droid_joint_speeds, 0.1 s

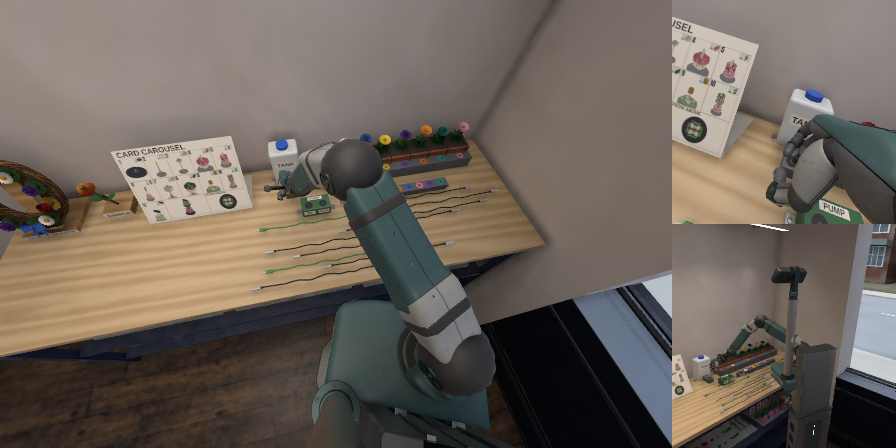R joints -45 56 89 -10 37, 528 506 147, -10 41 -91, 96 27 2, 10, tips 17 29 106, 18 65 108, 6 43 74. Torso joints 775. Base. Head 11 60. Camera 6 186 890, 49 10 -86, 19 -98 0

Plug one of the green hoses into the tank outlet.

[-0.25, 0.44, -0.11, -0.33, 0.11, 0.89, 0.000, 0.000, 0.000, 0.000, 0.000, 0.000, 0.000, 0.000, 0.000, 0.000, 0.000, 0.000, 0.00, 0.00, 0.00]
